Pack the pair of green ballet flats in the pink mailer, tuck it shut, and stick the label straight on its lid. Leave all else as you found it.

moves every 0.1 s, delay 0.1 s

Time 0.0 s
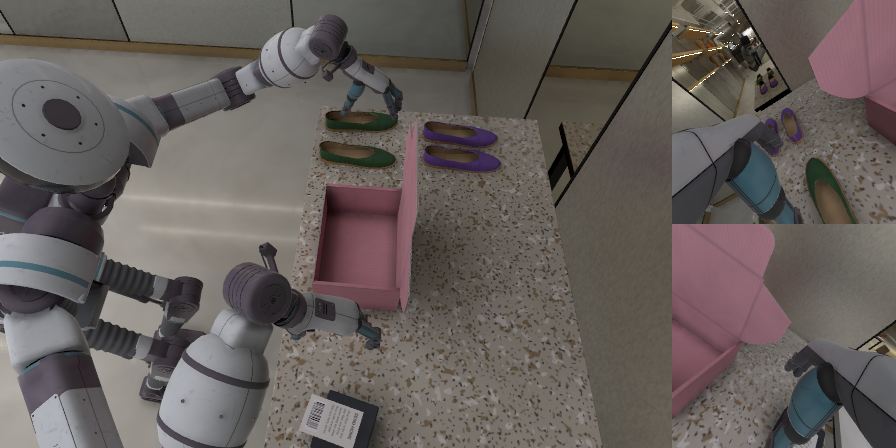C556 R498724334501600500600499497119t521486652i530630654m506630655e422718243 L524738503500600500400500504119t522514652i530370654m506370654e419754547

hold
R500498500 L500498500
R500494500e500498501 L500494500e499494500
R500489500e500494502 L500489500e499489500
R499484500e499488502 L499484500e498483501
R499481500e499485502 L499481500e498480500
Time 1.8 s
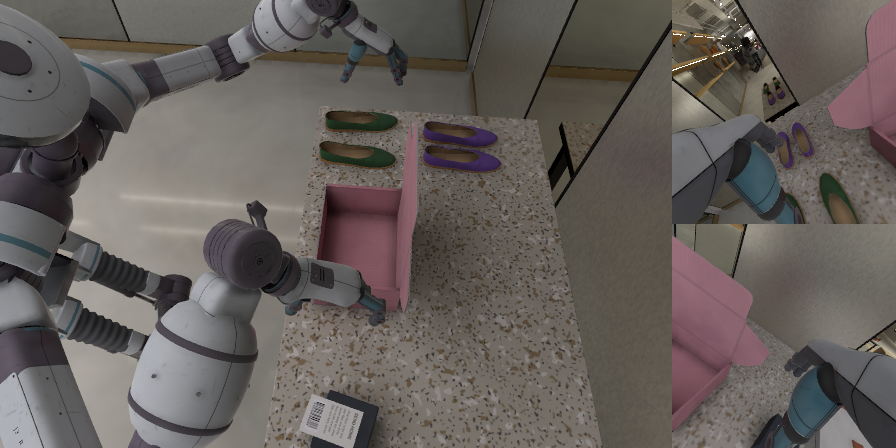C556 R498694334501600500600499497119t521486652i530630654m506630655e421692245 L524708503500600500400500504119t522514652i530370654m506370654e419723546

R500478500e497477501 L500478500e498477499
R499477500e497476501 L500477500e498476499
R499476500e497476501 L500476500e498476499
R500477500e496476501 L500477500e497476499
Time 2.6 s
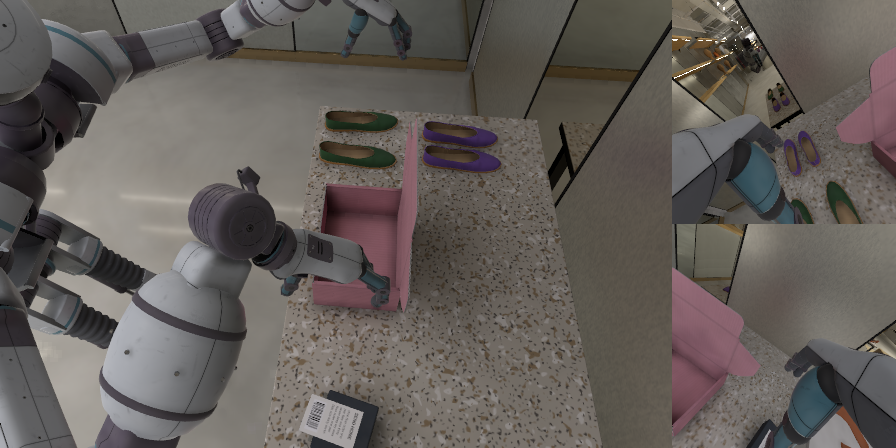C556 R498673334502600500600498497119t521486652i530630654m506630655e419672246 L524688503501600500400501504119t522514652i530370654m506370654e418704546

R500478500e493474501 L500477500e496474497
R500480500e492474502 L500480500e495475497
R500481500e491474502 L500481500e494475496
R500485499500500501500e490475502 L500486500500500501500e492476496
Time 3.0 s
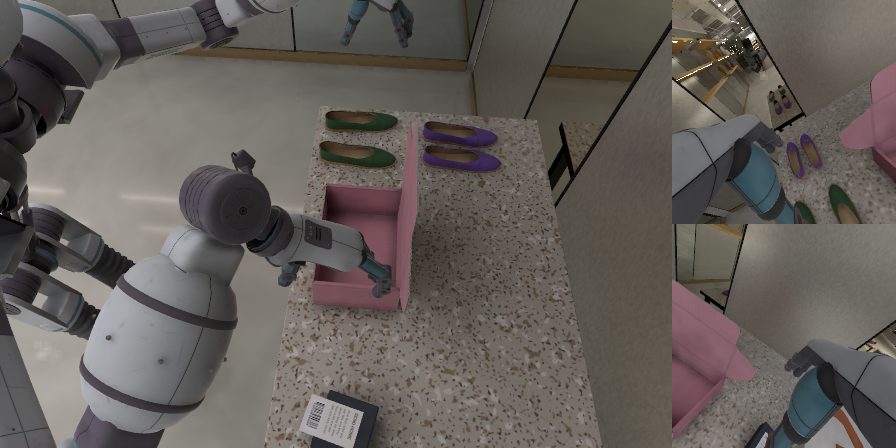C556 R498665334502600500600498497119t521486652i530630654m506630655e416662247 L524679503501600500400501504119t522514652i530370654m506370654e416694544

R501491499e490480502 L500491500e493481496
R501497500e494489502 L501498500500500501500e495489497
R501503500500500501500 L501505500e498499498
R501503500
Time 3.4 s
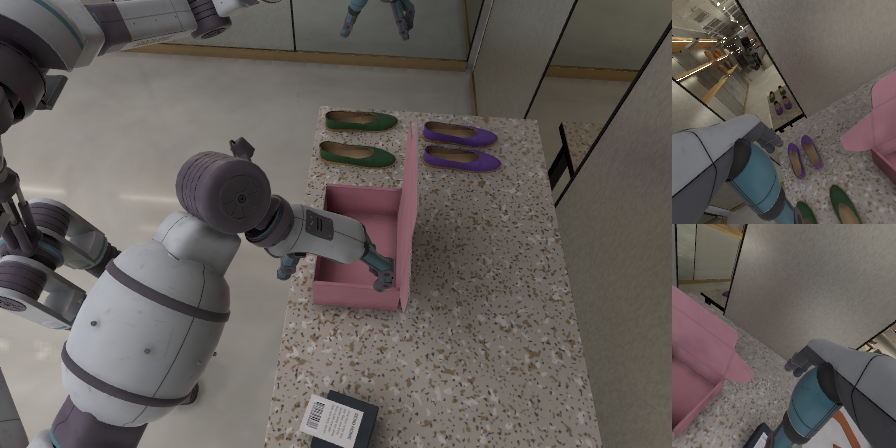C556 R498660334501600500600499497119t521486652i530630654m506630655e412654248 L524675503500600500400500504119t522514652i530370654m506370654e413686543

hold
R500496500 L500495500
hold
L499498500500500500500
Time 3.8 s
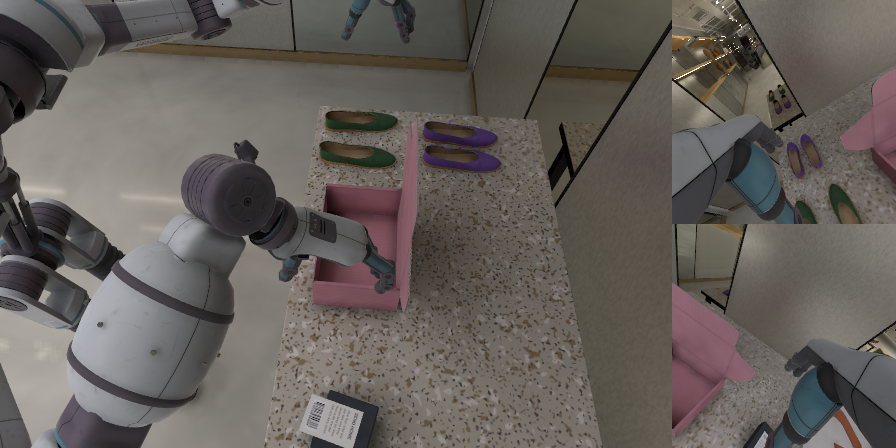C556 R499662334500600500600500497119t521486652i530630654m506630655e412654248 L524676503500600500400500504119t522514652i530370654m506370654e413687543

B498502499
B495508498
B490516495
B485524493
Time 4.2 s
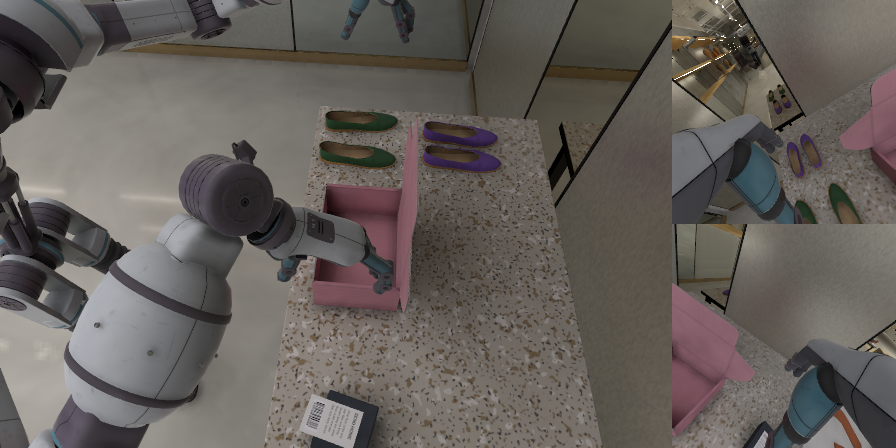C556 R498662334500600500600500497119t521486652i530630654m506630655e411654249 L524676503499600500400499505119t522514652i530370654m506370654e413687544

B481530491
B479533490
B478535489
B479534489
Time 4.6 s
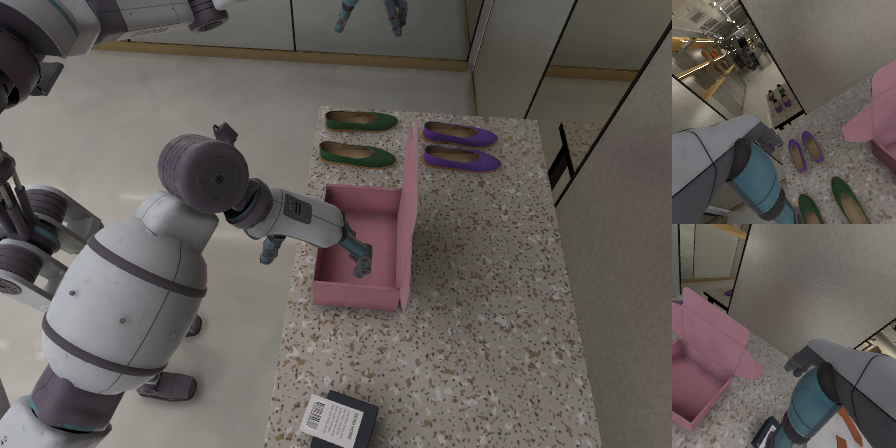C556 R489661343500600500600500495119t521486652i530630654m506630655e401654258 L519676511499600500400499507119t522514652i530370654m506370654e410686553

B481530490
B484525492
B489518494
B494510497
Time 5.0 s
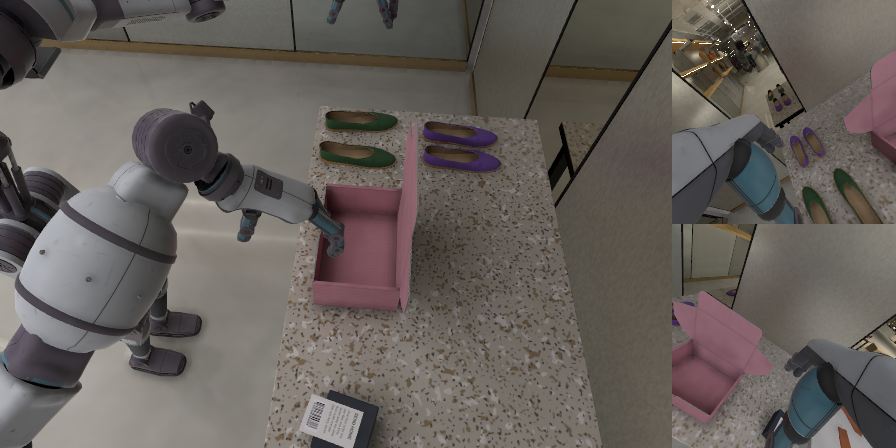C556 R480661352500600500600500492119t521486652i530630654m506630655e390654269 L515676519500600500400500510119t522514652i530370654m506370654e407686564

hold
hold
hold
hold
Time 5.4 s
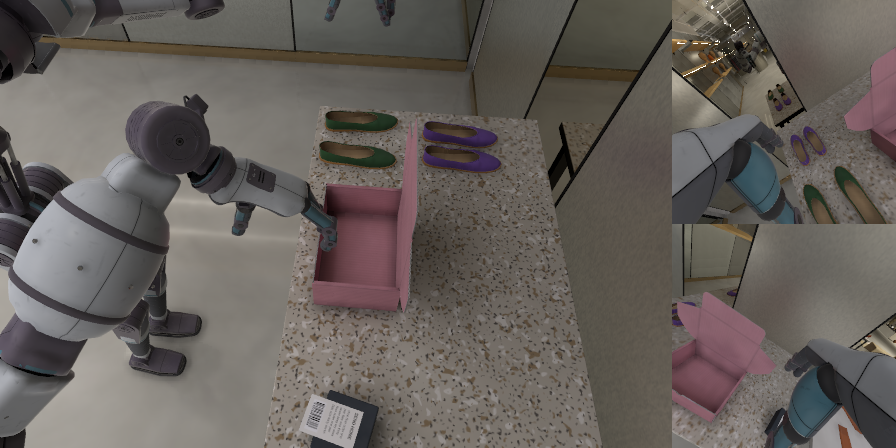C556 R479661353500600500600500491119t521486652i530630654m506630655e388654272 L514676521500600500401500510119t522514652i530370654m506370654e406687566

hold
hold
hold
hold
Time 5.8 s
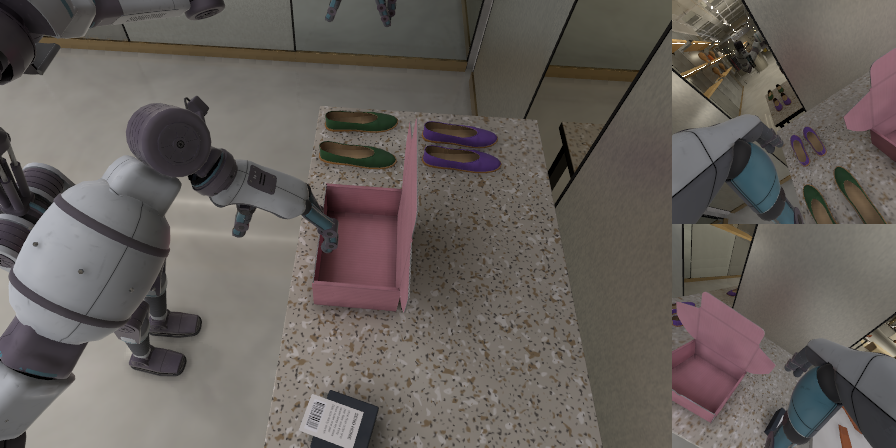C556 R479661353500600500600500491119t521486652i530630654m506630655e388654272 L514676521500600500401500510119t522514652i530370654m506370654e406686566

hold
hold
R499500502502500500500
R499501504504500500500
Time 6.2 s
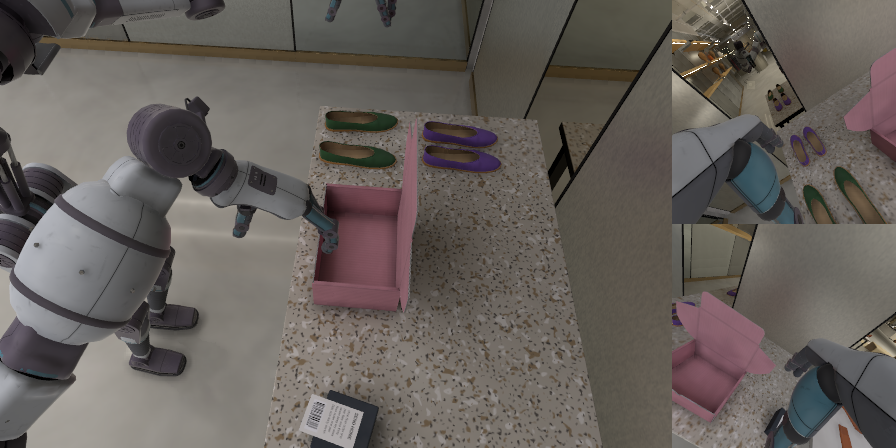C556 R479661353500600500600500491119t521486652i530630654m506630655e388654272 L515676520499600500401499510119t522514652i530370654m506370654e406686566

R499502506507501501500
R499502508510502501500
R499502510513502502500e493504496
R498502513517502502500e490505495
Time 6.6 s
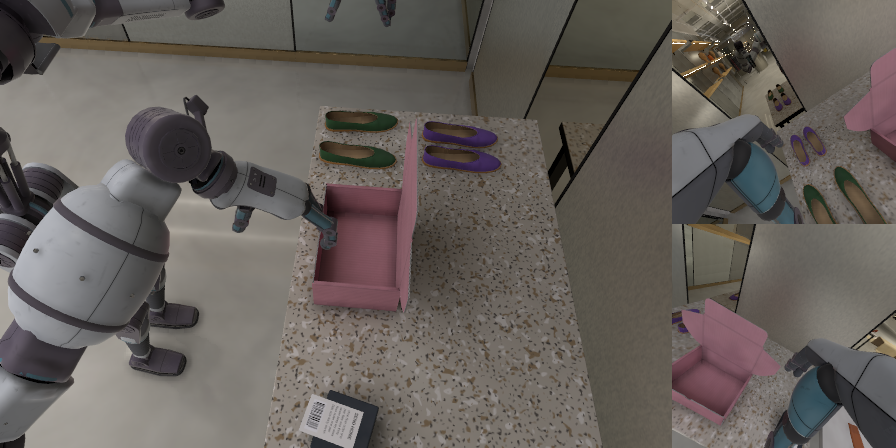C556 R478662356500600509599501490119t521486652i530630654m506630655e387656271 L514676520500600500401500510119t522514652i530370654m506370654e406686566

R498499515520504502500e488507494
R497497517523505503500e487509494
R496494518526506505500e486509494
R496491518529506506500e484510493
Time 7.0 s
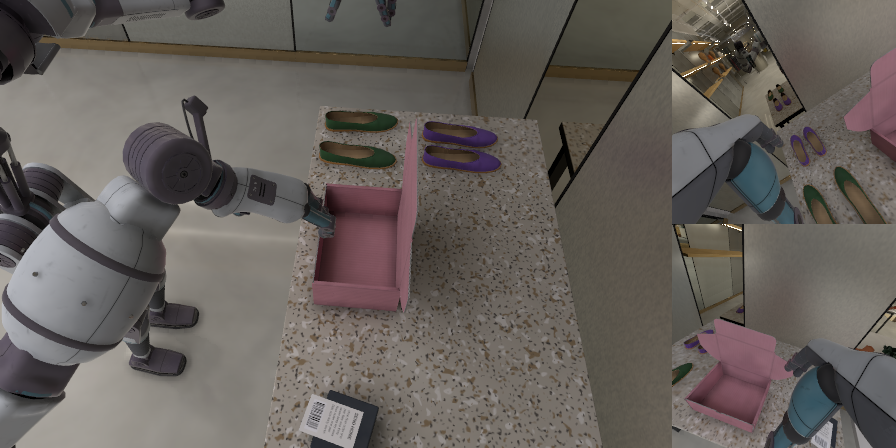C556 R477662363497594535599508487119t521486652i530630654m506630655e382658269 L514676520500600500401500510119t522514652i530370654m506370654e406686566

R496486518532508507500e482511492
R495482518536509510500e481512492
R495477518539510513500e481512493
R495475520541510516500e483514495
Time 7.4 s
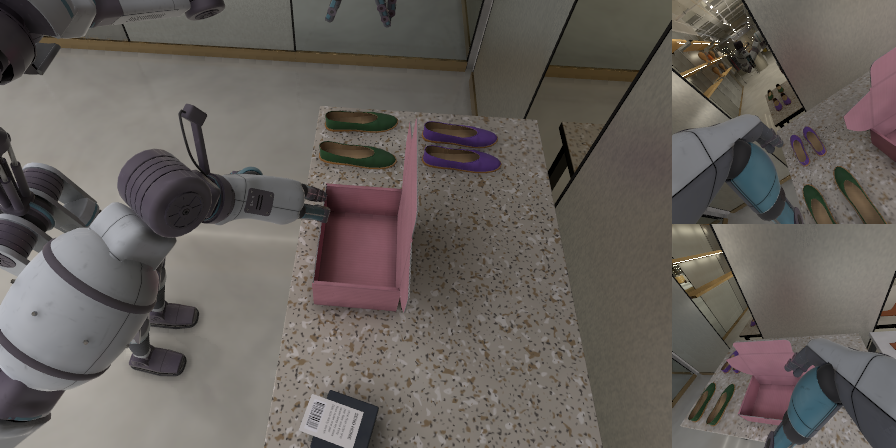C556 R475655372495570571596524483119t521486652i530630654m506630655e376662267 L514676520499600500401500510119t522514652i530370654m506370654e406687566

R494474521542510520500e486516498
R494474523543509524500e490518500
R496474522545507528500e493520502
R499476518546506533500e495522503
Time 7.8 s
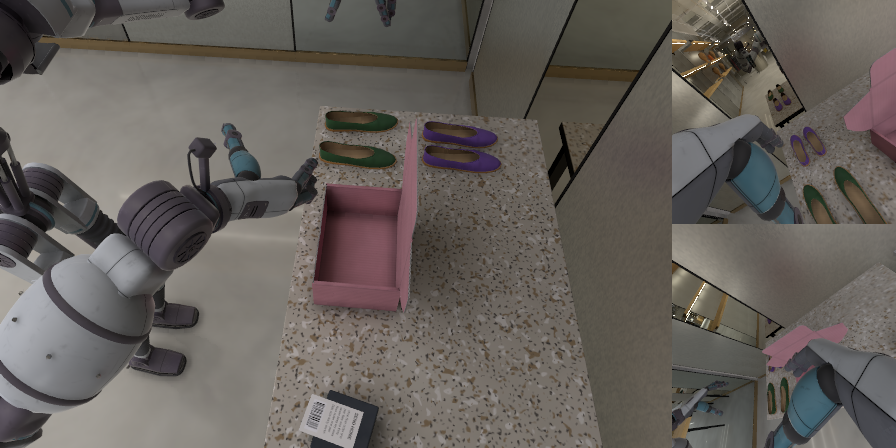C556 R473644381494525597585551492119t521486652i530630654m506630655e371668266 L514676520500600500401500510119t522514652i530370654m506370654e406686566

R503477511547506537500
R507479503547506540500
R511485496547505543500
R516491488547503545500
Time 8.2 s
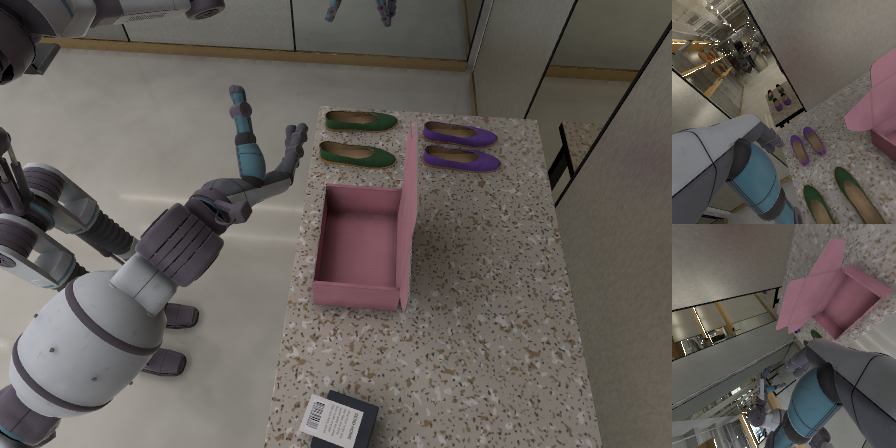C556 R475630387511455589549580534119t521486652i530630654m506630654e369677267 L515676520500600500401500510119t522514652i530370654m506370654e406686566

R521500482548502547500
R525509477548502549500
R526519475548501550500
R525530474548501550500 L500500500
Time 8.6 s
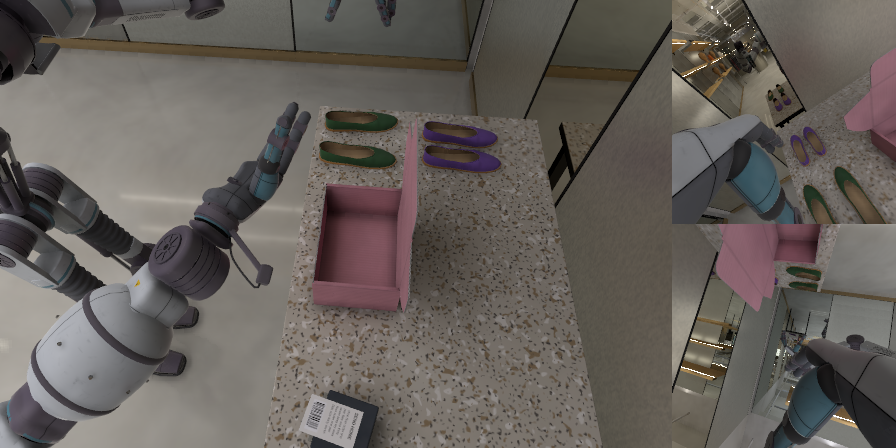C556 R485627378555430546503557582119t521486652i530630654m506630654e365687269 L514676520500600500401500510119t522514652i530370654m506370654e406686566

R524541474548500550500
R521550475547500549500
R516557478547500548500
R511563482546501548500
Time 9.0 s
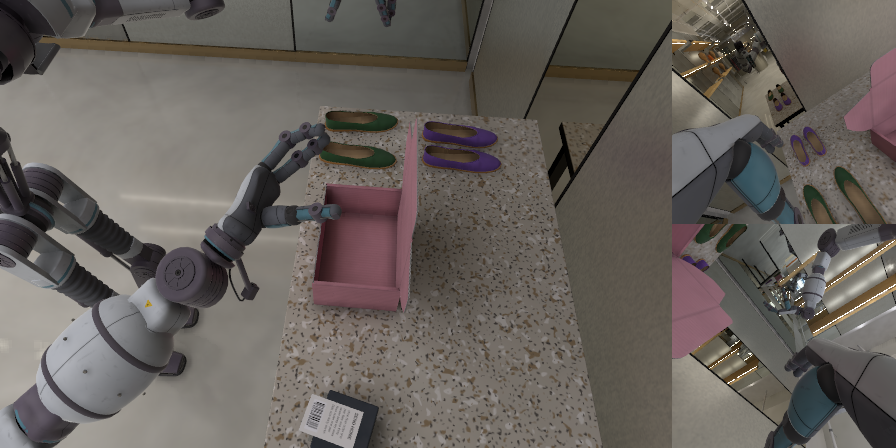C556 R496644365594467509486486598119t521486652i530630654m506630654e360696272 L514676520500600500401500510119t522514652i530370654m506370654e406686566

R505567485545502547500
R498569487543504545500
R492570488540506542500e478520506
R487565488536507538500e478516505
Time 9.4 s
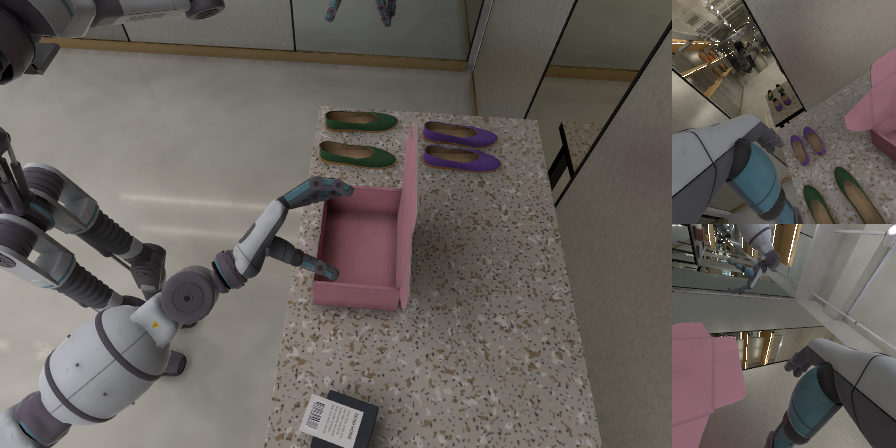C556 R499669359597522504512434574119t521486652i530630654m506630654e352704274 L514676520500600500401500510119t522514652i530370654m506370654e406686566

R484559488531508535500e478513503
R481554489527508532500
R479550490524508529500
R478546492522508527500
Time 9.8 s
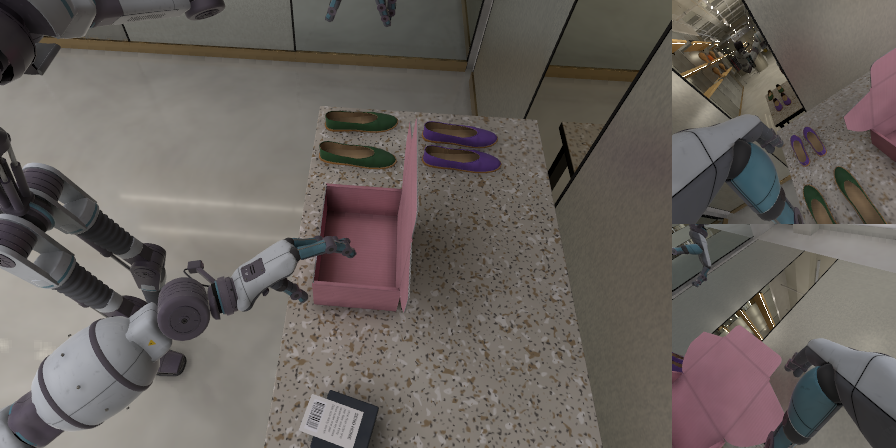C556 R492700354571567521561426529119t521486652i530630654m506630654e343710276 L514676520500600500401500510119t522514652i530370654m506370654e406687566

R477542494520508525500e481507503
R476537495518508523500e482507503
R476533497516507522500e484505502
R478530498514506520500e486503501
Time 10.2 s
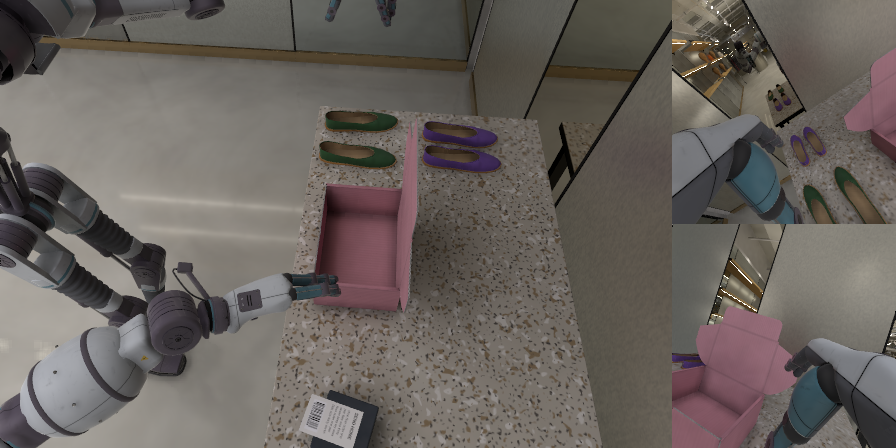C556 R482718352548580537585448502119t521486652i530630654m506630654e335712277 L514676520500600500401500510119t522514652i530370654m506370654e406686566

R480525499512506517500e488502501
R481522499510505515500e489502501
R484518500508504513500
R487513500507503510500
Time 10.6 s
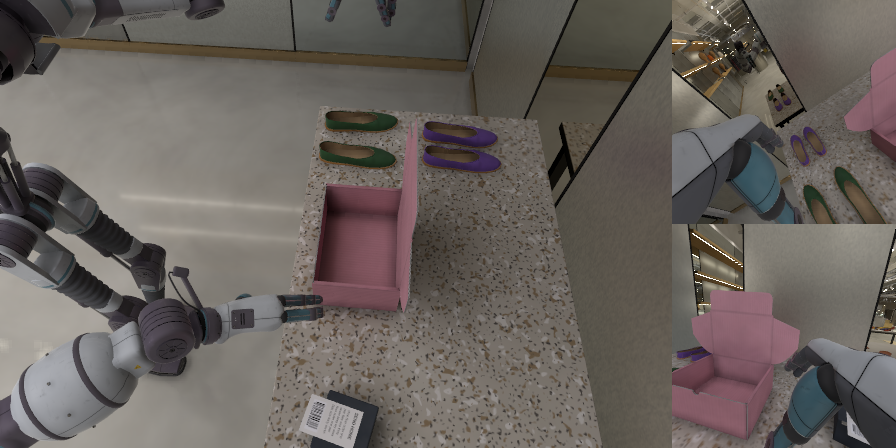C556 R472729352531582549595472486119t521486652i530630654m506630654e329714277 L514676520499600500401499510119t522514652i530370654m506370654e406687566

R490510500505503508500
R492507499503502506500
R496503500
R499501500501500501500
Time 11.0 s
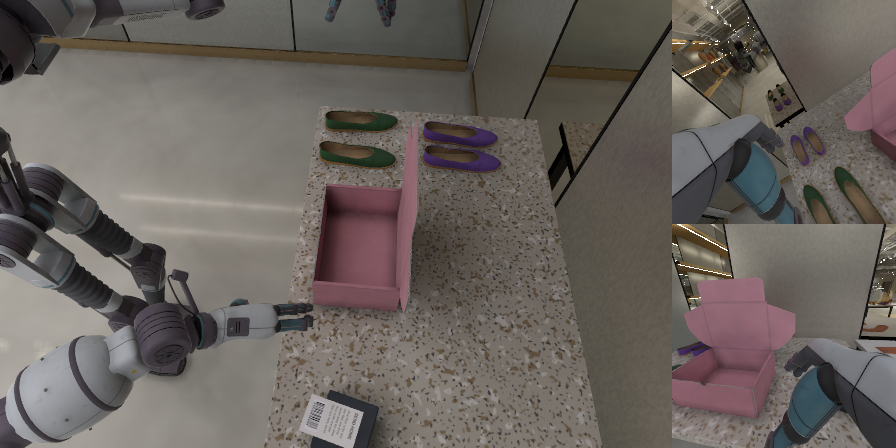C556 R467734353524581554597485481119t521486652i530630654m506630654e327714277 L514676520500600500401500510119t522514652i530370654m506370654e406686566

hold
hold
R500500500 L499505498500503500500t500498501i500502501m500502500
L499512495500507500500t500495501i500505501m500506500
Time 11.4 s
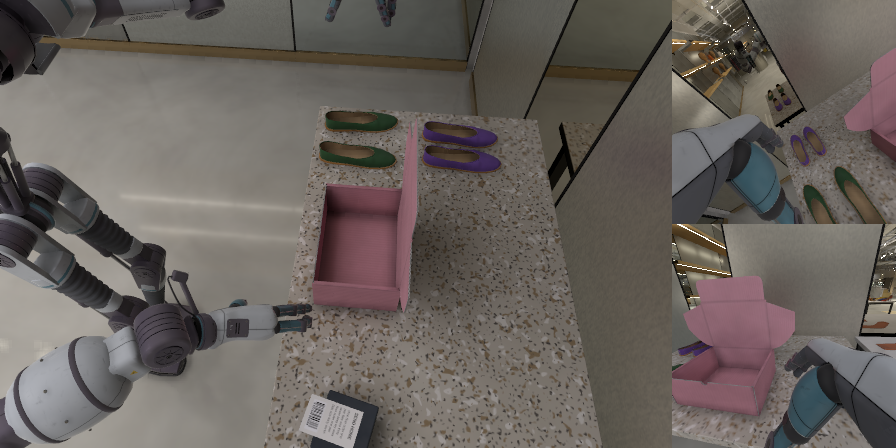C556 R467734353523580555597486481119t521486652i530630654m506630654e327714277 L514676520500600500401500510119t522514652i530370654m506370654e406686566

L498523491500514500500t500492501i500508501m500509500
L498531488500519500500t500490501i500509500m500510500
L497537486500522500500t500490500i500510500m500510500
L497539486500523500500t499490500i500510500m500511500
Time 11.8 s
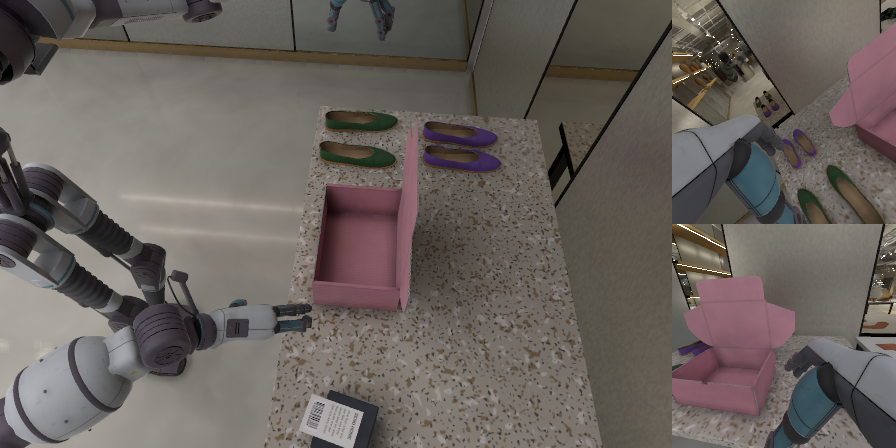C556 R467734353523580555597486481119t521486652i530630654m506630654e327714277 L514682518500600500403500524109t522507653i530378655m506377654e403690567

L497539485499523500500t499490500i500510500m500511500
L497539485499523500500t500489500i500510500m500511500
L496539485500523500500t500489500i500511500m500511500
L496540485500523500500t500490500i500511500m500511500
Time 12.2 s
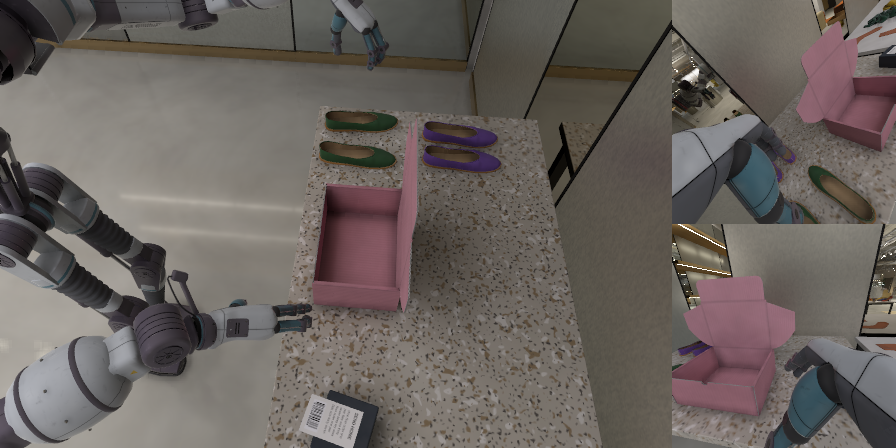C556 R467734353523580555597486481119t521486652i530630654m506630654e327714277 L512700511500600500418500557079t521492653i530393655m506393654e400696566

L497540484500523500500t500490500i500511500m500511500
L497539485500524500500t500491500i500511500m500511500
L497539485500524501500t500491500i500505500m500505500
L497539485500523501500t500493500i500505500m500505500
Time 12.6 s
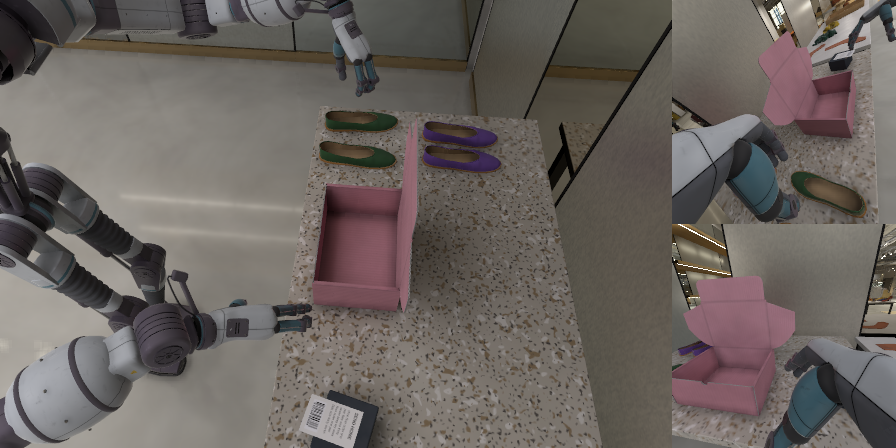C556 R467734353523580555597486481119t521486652i530630654m506630654e327714277 L511716505501600500441500581053t521480653i530407655m506407654e400702562

L497539484500523500500t501496499i500505499
L497539485500524500500t500501500i500502500m500501500
L496540484500524500500t500499500i500501500m500501500
L497539485500523500500t500494499i500503499m500502499
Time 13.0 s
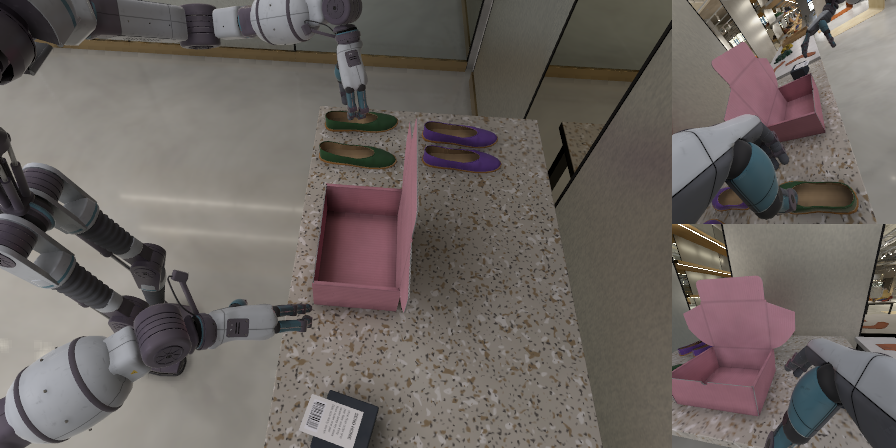C556 R467734353523581555597486481119t521486652i530630654m506630654e327714277 L509732499500600500471500596042t522474653i530412654m506411654e403706556

L497539485500522500500t501485497i500510498m500505498
L497539486500521501500t500499500i501500500m499500500
L498538490501516500500t500505501i500496501m500498501
L499536493501510500500
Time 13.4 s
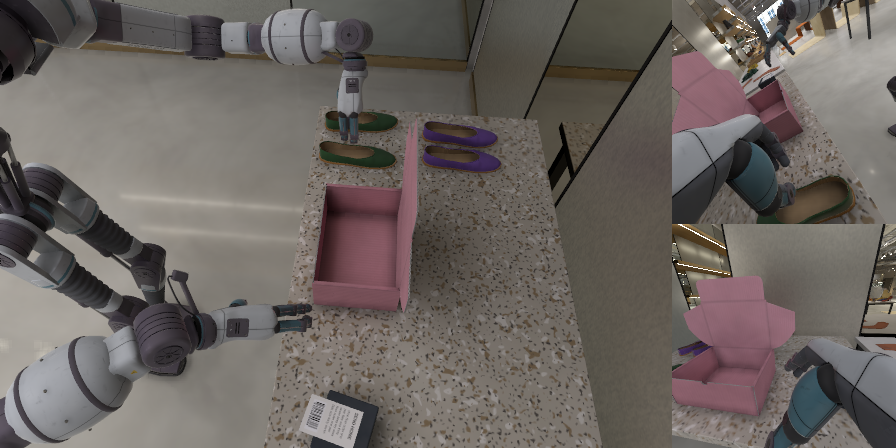C556 R467734353523581555597486481119t521486652i530630654m506630654e327714277 L508748493500600499502501600028t522465652i530418653m506414653e408710548

L499528497500505500500
L499519499
L500509501
hold
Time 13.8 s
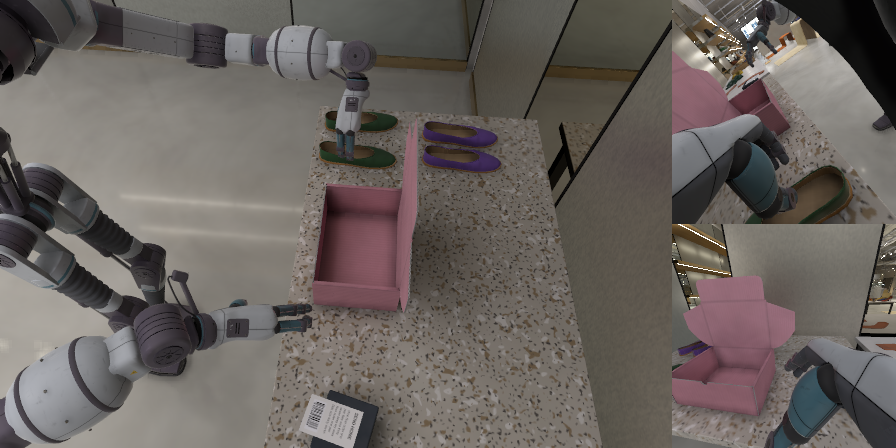C556 R467734353523580555597486481119t521486652i530630654m506630654e327714277 L507759491500600499512501599040t522472653i530412654m506411654e409713544

hold
hold
L499506499501500500500t500496500i500503500m500503500
L498513499t500495500i500504500m500505500
L498521499i500504500m500505500
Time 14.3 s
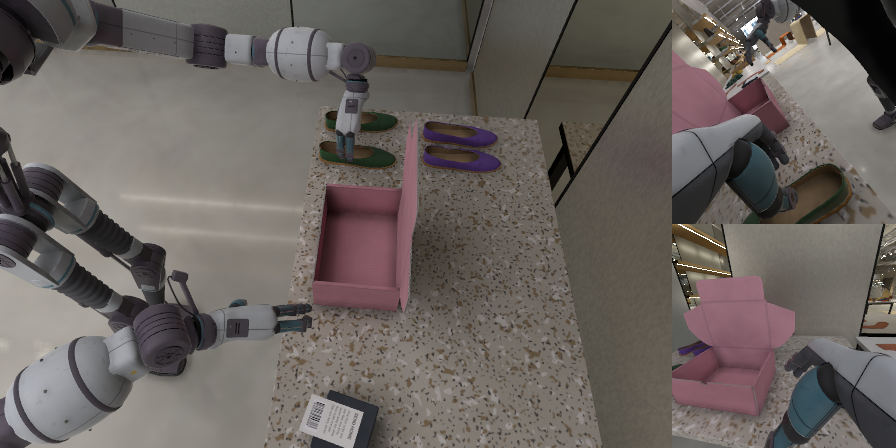C556 R467734353523580555597486481119t521486652i530630654m506630654e327714277 L507761491500600500512500599039t522472653i530413654m506412654e408713544

L498524499500501500500t500496500i500504500m500505500
L499521499t500497500i500504500m500505500
L499514499t500497500i500504500m500505500
L500506500t499497500i500505500m500505500
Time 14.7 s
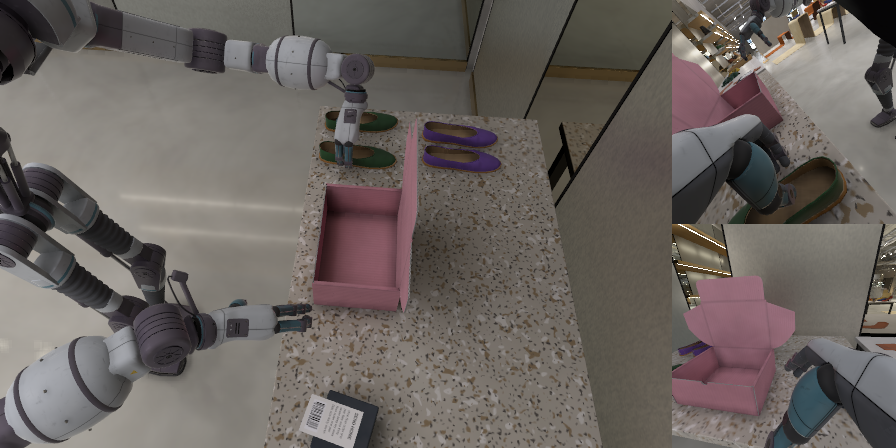C556 R467734353523580555597486481119t521486652i530630654m506630654e327714277 L507770490500600500513500599027t522466653i530418654m506419654e407716542

Lt499497500i500505500m500505500
Lt500496500i500505500m500505500
Lt500496500i500505500m500505500
Lt500496500i500505500m500505500
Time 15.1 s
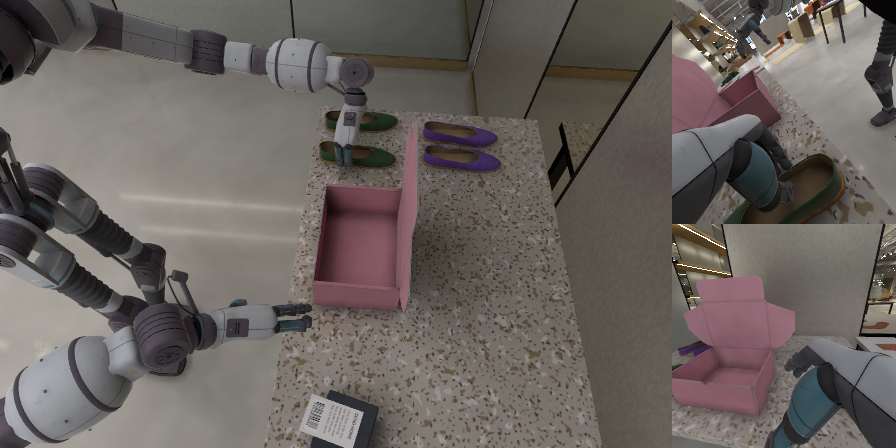C556 R467734353523580555597486481119t521486652i530630654m506630654e327714277 L507771490500600500513500599018t521463653i530424655m506425655e407716542

Lt500501500i500505500m500505500
Li500505500m500501500
Li500505500
Li500505500
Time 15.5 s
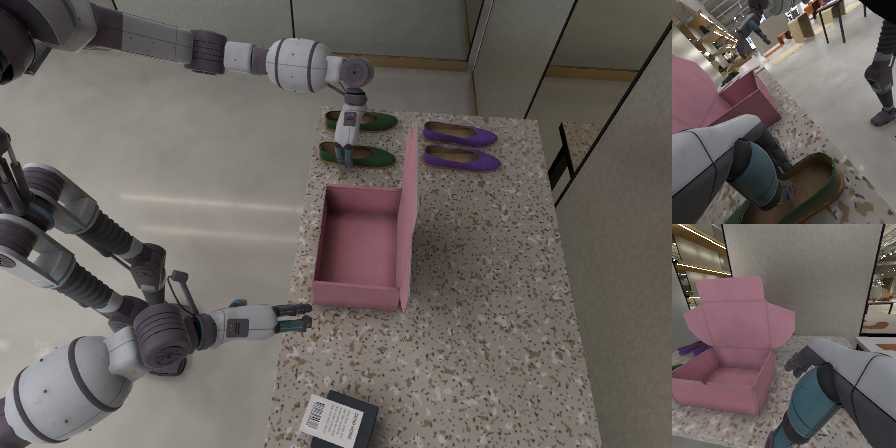C556 R467734353523580555597486481119t521486652i530630654m506630654e327714277 L507771490500600500513500599012t521462653i530430655m506429655e407716542

Lt501489498i500505498m500504499
Lt502479494i500510495m500507497
Lt503471490i499515493m500510496
Li499516493
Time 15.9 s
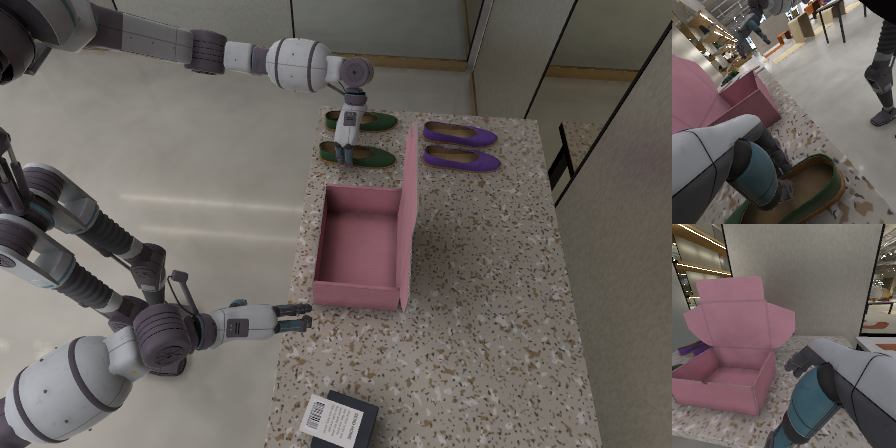C556 R467734353523580555597486481119t521486652i530630654m506630654e327714277 L507771490500600500513500599009t522461653i530433654m506431654e407716542

L500497500i499517493
L500491500i500517493m501509496
L501480500
L501466500
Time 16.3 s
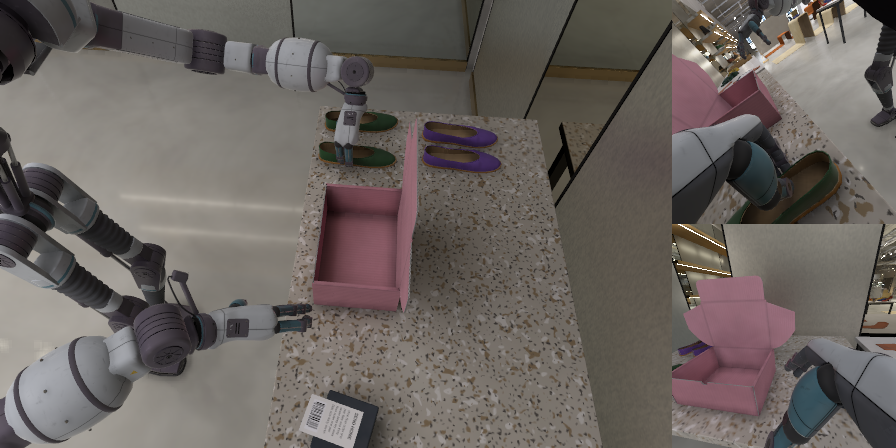C556 R467734353523580555597486481119t521486652i530630654m506630654e327714277 L507770490500600500513500599006t521459652i528433654m505431654e407716542

L500452499
L499442498500499501500
L499442492500496501500
L499450481500490500500
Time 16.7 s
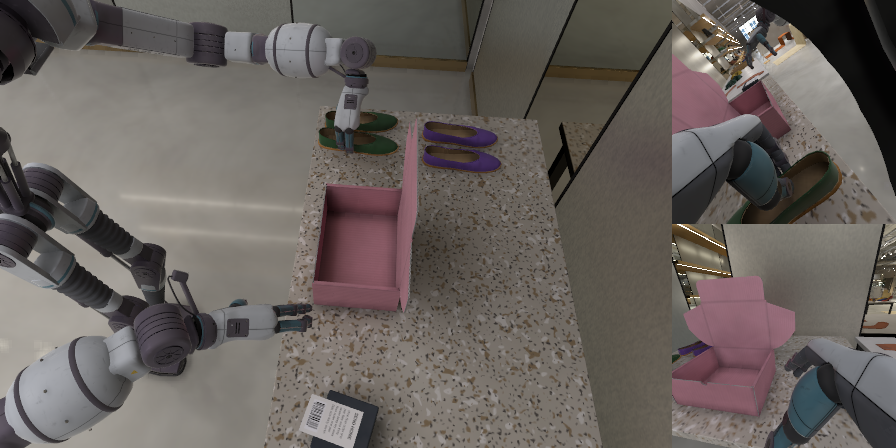C556 R467734353523580555597486481119t521486652i530630654m506630654e327714277 L507753490500600500512500599006t521458652i529433654m506431654e409711545

L497467465500482500500
L496480450500474500500
L495490439499469500500
L495494433499467499500
